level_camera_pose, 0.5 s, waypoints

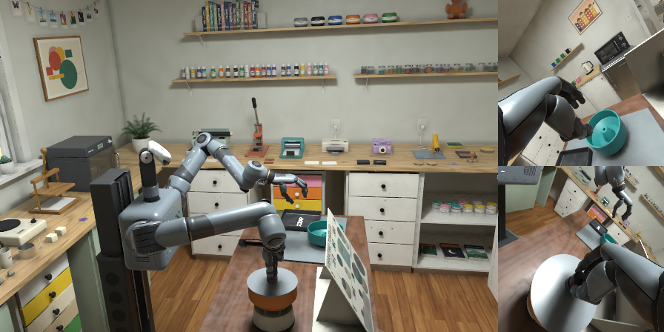R 36 750 1205, 1 100 1, 11 -1 99, 25, tips 17 25 123, 25 66 125, 6 67 125, -13 42 57. L 172 694 1668, 46 89 2, -89 46 -5, 44, tips 17 -17 123, 26 -77 124, 6 -77 125, -15 -78 121. Base. Camera 943, -1 31 95, 100 5 0
R509687551501600501511499599025t500500500i500500500m500500500r500500500 L543674667546589502411546495044t500500500i500500500m500500500r500500500 B500500500

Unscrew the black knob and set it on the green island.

R510688551500600501450499587010t501526492i499483494m500484494r500501500 L543674667546589502411546495043
